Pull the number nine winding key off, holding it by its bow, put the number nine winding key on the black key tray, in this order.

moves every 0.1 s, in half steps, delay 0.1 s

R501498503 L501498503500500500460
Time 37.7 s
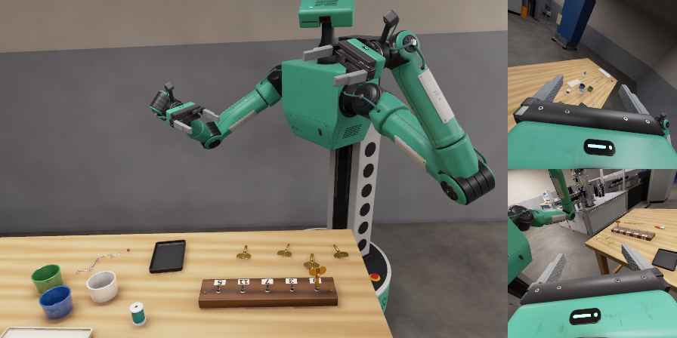C524 R455588539574519435433506426110e444632643 L531532453409508459459469585110e628606459

L498510495502498496460
L492532479506492492460
L488556464511486485480
L484576453516484479500
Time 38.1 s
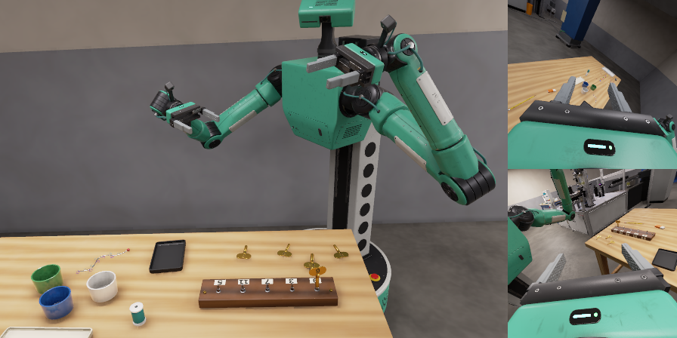C524 R455588539574519435433506426110e444632643 L530537449411514456454468583062e628606459

L486586450517482477500
L488588453517480477500
L492588459518480475500
L495588463518478475500e513478500
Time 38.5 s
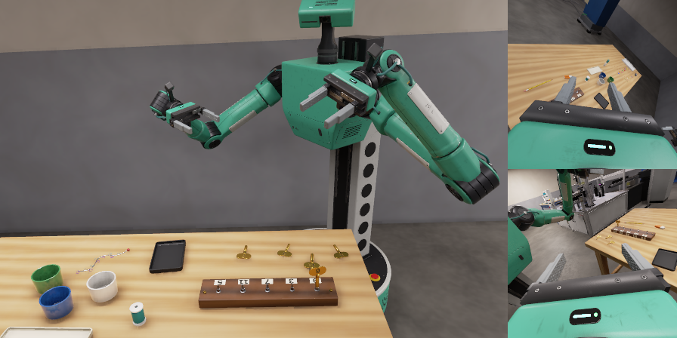C524 R455588539574519435433506426110e444632643 L527557438422535447437467571062e631606461

L497588468518480475500e510476498
L498588471518480475500e511470496
L499588473515480476500e509464495
L502588477515480476500e505466494
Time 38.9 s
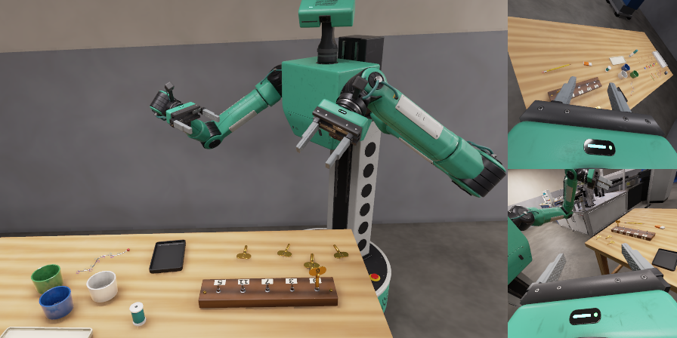C524 R455588539574519435433506426110e444632643 L526577430440555443422471555062e634602461

L505586478518480475500e487482490
L505586480520480476500e470506489
L504584482517480477500e457526489
L506586483518480475500e456538491
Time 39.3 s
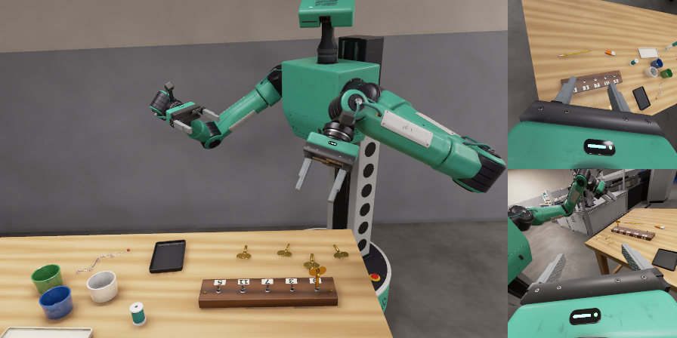C524 R455588539574519435433506426110e444632643 L526597424460572444410480539062e632598459

L507584485518480475500e451540493
L507582485517480477500e452540496
L506572487516482479500
L505558489513486482500
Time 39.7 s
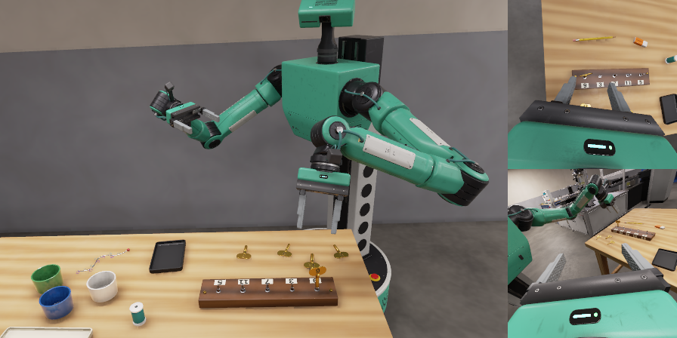C524 R455588539574519435433506426110e444632643 L527616420482585450403493523062e623606457

L503538493508490488500
L503520497503494493500
L502506501
L501498503500500500500
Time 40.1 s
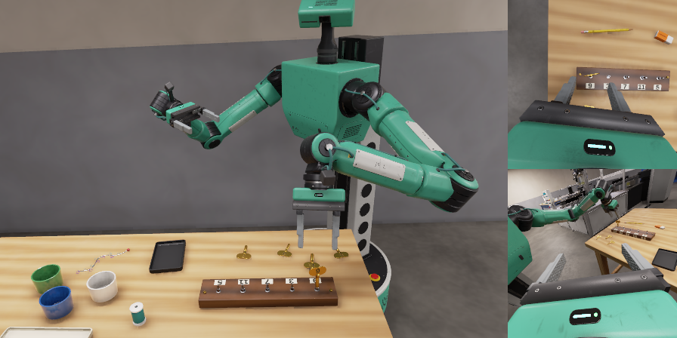C524 R455588539574519435433506426110e444632643 L528624418493589454401500516062e617609457

L501496503
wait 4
L503494503
hold
hold
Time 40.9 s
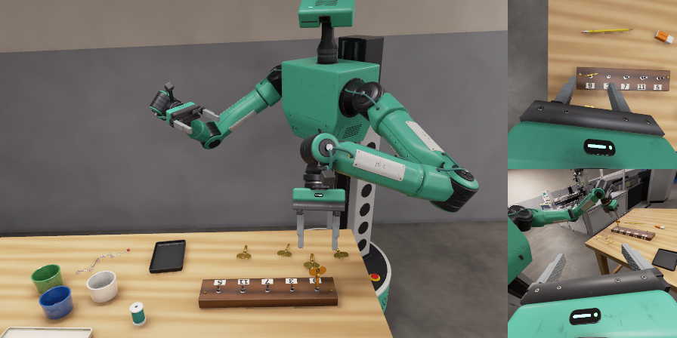C524 R455588539574519435433506426110e444632643 L528623418493589454401500516062e617609457

L501498503500498500500
L500502500500492500500
L497508497500486500500
L496512494500480500500
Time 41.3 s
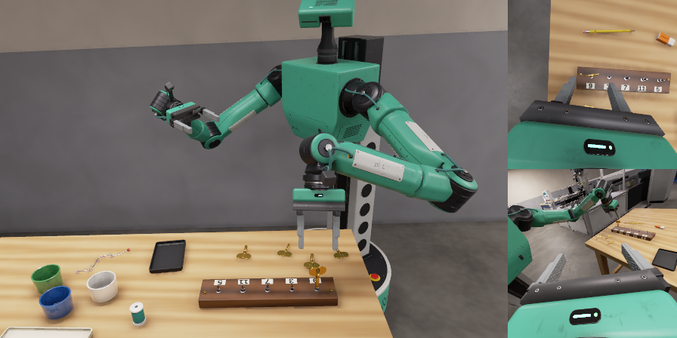C524 R455588539574519435433506426110e444632643 L528624418494589454401500512062e616610457

L497514492500476500500
L500516491500474500500e475506497
L500516491500476500500e485496495
L502516490498476499500e482500496
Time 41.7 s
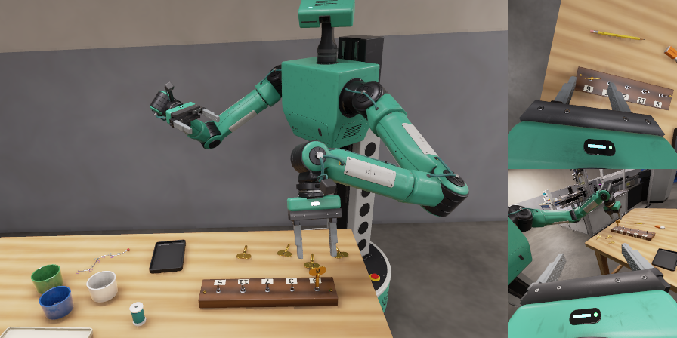C524 R455588539574519435433506426110e444632643 L527628415503589455400500494062e612612457

L502518490498478499500
L501520492500486500500
L501520492
L502514495
